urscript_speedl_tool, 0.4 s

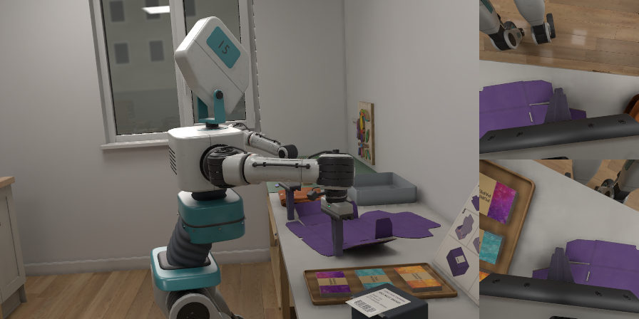R 270 540 1325, 0 100 -1, -25 1 97, 0. L 167 540 1719, -1 100 0, -25 0 97, 0. Base. Camera 559, -1 17 99, 100 7 0

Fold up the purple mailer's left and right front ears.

speedl(in_tool([0.000, 0.024, 0.014, 0.00, 0.00, 0.00]), a=5) # right
rq_move(255) # right
speedl(in_tool([0.001, -0.023, 0.015, 0.00, 0.00, 0.00]), a=5) # left
rq_move(255) # left
set_base([0.000, 0.000, 0.000])
